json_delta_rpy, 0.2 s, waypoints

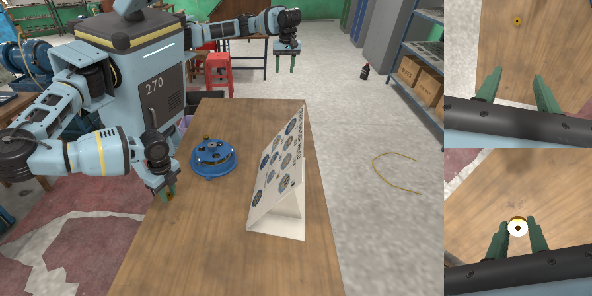R 317 -321 127, 0 0 -100, 8 100 0, 29. L 462 375 319, 0 0 -100, -93 -37 0, 50. Base. Camera 773 -692 745, -42 67 -62, 87 49 -6

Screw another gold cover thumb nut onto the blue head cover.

{"right": {"position": {"x": -23.5, "y": 118.0, "z": 0.8}, "rotation": {"roll": 0.2, "pitch": 0.1, "yaw": 29.8}, "grip": 0.00}, "left": {"position": {"x": 0.5, "y": -0.7, "z": -0.2}}, "base": {"forward": 0.1, "left": 0.2, "turn_left": 0.0}}
